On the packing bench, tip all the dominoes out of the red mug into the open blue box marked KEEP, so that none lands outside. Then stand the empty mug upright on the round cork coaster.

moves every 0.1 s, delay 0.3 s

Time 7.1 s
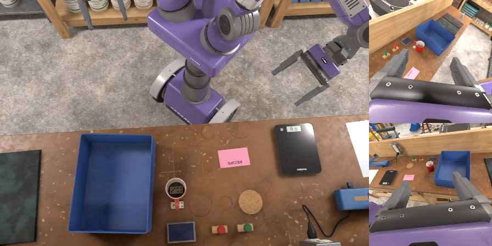C572 R443679390529546416405502468094e465633501 L568680338423547457446490584094e563629414

hold
L500504498501500499500
L500511494504499498500
L500523487508497497500
L500536481511496495500
L499545478513496492500
L498548477514495491500
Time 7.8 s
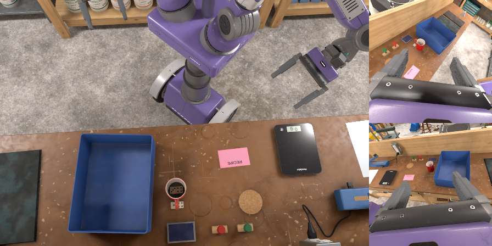C572 R443679390529546416405502468094e465633501 L568682337424550458446488583094e564629413

L497549477513495490500
L496549478511495489500
L495549479510495489500
L494549479509496489500
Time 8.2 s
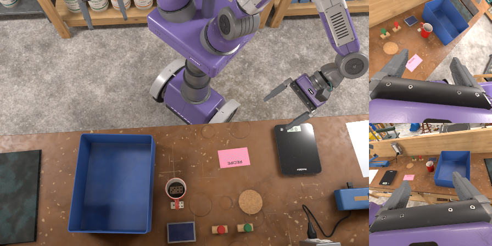C572 R443679390529546416405502468094e465633501 L567704326434567465438478575094e567631403

L492548478506496488500
L490547478504496488500
L486545478503497489500
L483543477501497489500
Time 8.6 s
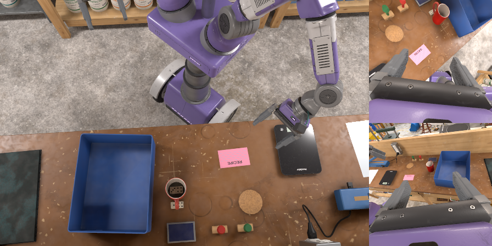C572 R443679390529546416405502468094e465633501 L565726316449581472429478567094e571635391

L479541476498497490500
L474539477496498492500
L470535477494498494500
L466531477493498496500
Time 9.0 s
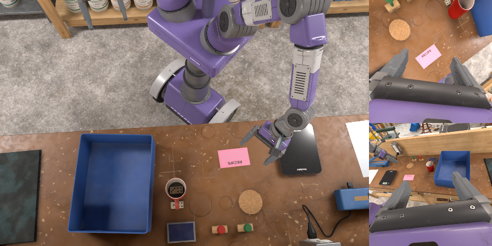C572 R443679390529546416405502468094e465633501 L558746306464590473423489563094e571641378

L461527479492499498500
L457523480490499500500
L454519482489499502500
L452515485490499504500e511529479
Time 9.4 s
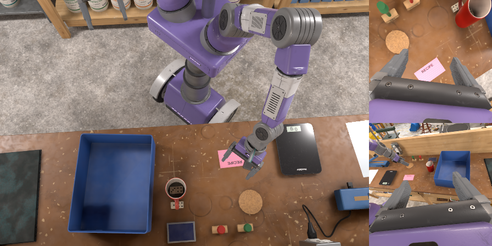C572 R443679390529546416405502468094e465633501 L544761296472589464421500562094e567649365

L450511488490499507500e511532480
L447506490489499509500
L447502494489498510500
L449499497490498512500
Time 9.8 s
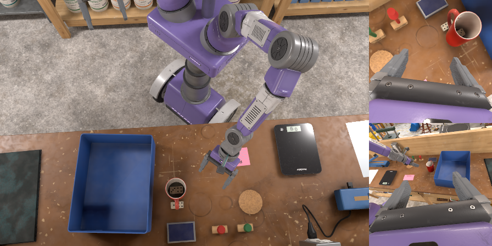C572 R443679390529546416405502468094e465633501 L523769289469582451421506560094e569660354

L459498499493499511500
L473498500495500507500
L485498501497500504500
L494499501
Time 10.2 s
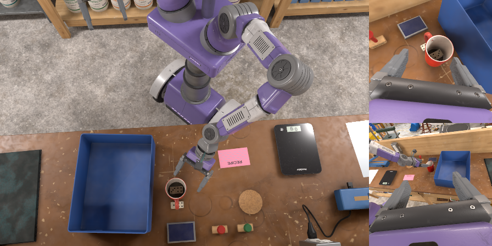C572 R443679390529546416405502468094e465633501 L502770286460569440418503558094e572676346

hold
hold
hold
hold
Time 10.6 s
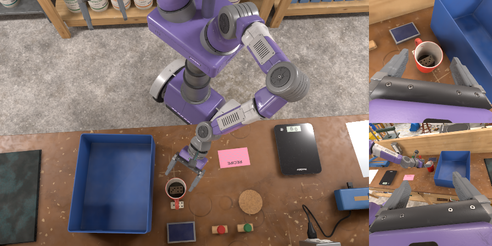C572 R443679390529546416405502468094e465633501 L494770286456563437418500557094e572682344

L499508498
L498518494
L495528491
L492534488
L491533488
L492528488
